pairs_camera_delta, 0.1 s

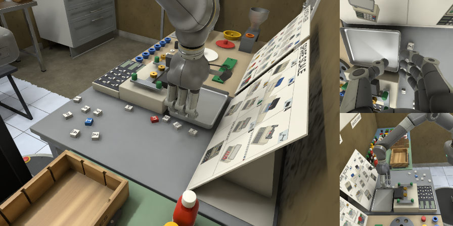R 52 -25 666, 2 66 75, -45 68 -58, 29, tips 0 -33 177, 30 18 178, 0 19 178, -30 18 178. Camera 470, 7 -77 -63

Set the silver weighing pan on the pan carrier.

position x=+0 y=+3 z=+3 rotation rx=+0.0 ry=-0.2 rz=-0.1 grip=-14 thumb thumb_x=+0 thumb_y=+12 thumb_z=+0 index index_x=+0 index_y=-1 index_z=+0 middle middle_x=+0 middle_y=-2 middle_z=+0 ring ring_x=+0 ring_y=-1 ring_z=+0
